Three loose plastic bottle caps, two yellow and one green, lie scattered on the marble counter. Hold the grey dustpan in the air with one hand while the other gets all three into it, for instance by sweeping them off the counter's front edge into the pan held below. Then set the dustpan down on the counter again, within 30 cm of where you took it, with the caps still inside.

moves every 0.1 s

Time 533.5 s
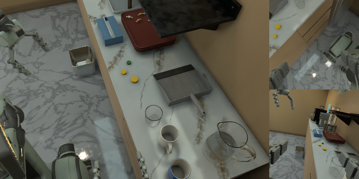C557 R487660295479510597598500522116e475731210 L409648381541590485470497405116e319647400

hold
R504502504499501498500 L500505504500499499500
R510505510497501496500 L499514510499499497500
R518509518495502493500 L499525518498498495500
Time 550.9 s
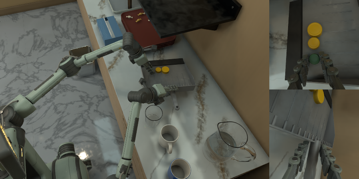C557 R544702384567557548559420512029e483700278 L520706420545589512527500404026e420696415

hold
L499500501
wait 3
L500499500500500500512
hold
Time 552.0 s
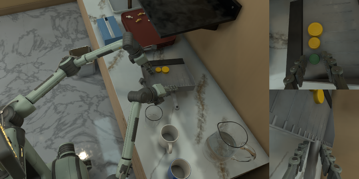C557 R543702384567557548559420512029e483700278 L520706421545589512527500404038e420695416

L497495500
L492487500
L482479502
L469475503
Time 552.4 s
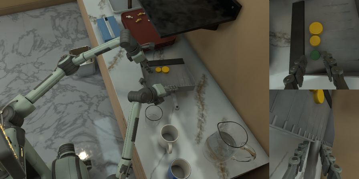C557 R544702384567557548559420512029e483700278 L516701421545589512527500404038e418694417

R497499503 L459475504500500500540e478500515
R494499508 L453478505500500500540e472497518
R489500515501501500500 L451482506500500501540e460488521
R485502521501502500500 L450485506499500501540e456485520
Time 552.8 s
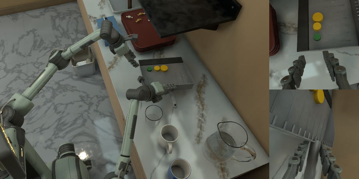C557 R541703388567557548559420512029e481700282 L496691423545588513527501404051e404691425

R482508526501502500500e489496522 L450487505e455488517
R480517529501502500500e491490519 L451489505e460492513
R483524524501502500500e492494515 L458491505
R489526514e495502508 L469493503e476499506
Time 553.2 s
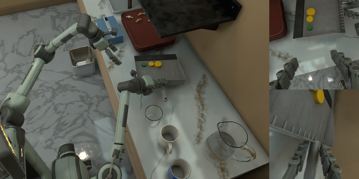C557 R533709399569556545559420510029e476697291 L475686425545588513527500404080e386689431

R496525506501501501500e500504501 L482496501e484496503
R498518502e502502498 L493498500
R499511500e502501498 Le498497500
R500504500 L500501500
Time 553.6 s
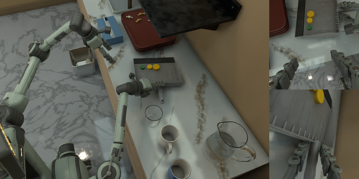C557 R532718401570556545559420509029e476698291 L471685426545589512527500404080e381687432

R500502499
hold
hold
hold
hold
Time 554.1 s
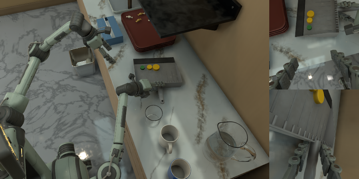C557 R532718401570556545558419509029e476698290 L471685426545589512527500404080e381687432

L501500500
hold
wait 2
R500500500501500500500
hold
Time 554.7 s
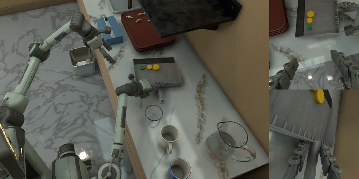C557 R531718401570555545558419509029e477698290 L471685426545589512527500404080e382687432

hold
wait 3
R500500500501500500500
hold
R500500500500500500519
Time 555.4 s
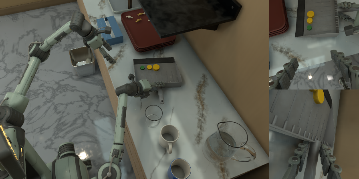C557 R532718401570555545558419509029e477698290 L471685426545589512527500404080e382687432

hold
hold
hold
hold
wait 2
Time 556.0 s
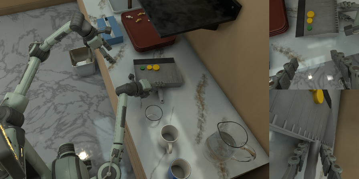C557 R532718401570555545558419509034e477698290 L471685426545589512527500404080e381687432

hold
hold
hold
R499499499500500501500
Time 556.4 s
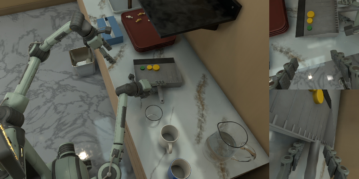C557 R531718401570555545558419509048e477698290 L471685426545589512527500404080e381687432

R495494495500500502500
R490487490
R486477485
R484468482499500501532
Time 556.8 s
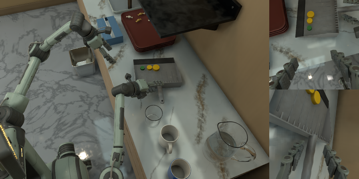C557 R527710396569556545559420509048e479696286 L471685426545589512527500404080e381687432

R487460483
R489457486
R491457489
R494461490500501500500
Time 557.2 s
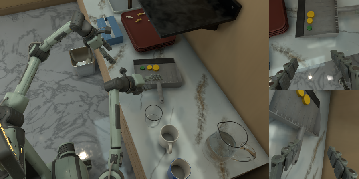C557 R522692390569557545560420509075e480686282 L471685426545589512527500404080e381687432

R495470492
R496481495
R498491498
hold
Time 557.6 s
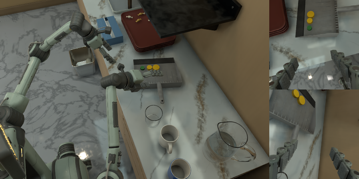C557 R520684388569557544560420509080e479681281 L471685426545589512527500404080e382687432

hold
hold
hold
hold
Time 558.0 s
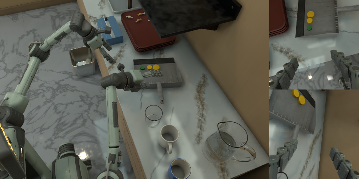C557 R521685388569557544560420509080e479681281 L471685426545589512527500404080e382687432

hold
hold
hold
hold
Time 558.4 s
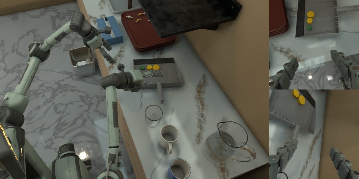C557 R521685388569557544560420509080e479681281 L471685426545589512527500404080e382687432

done
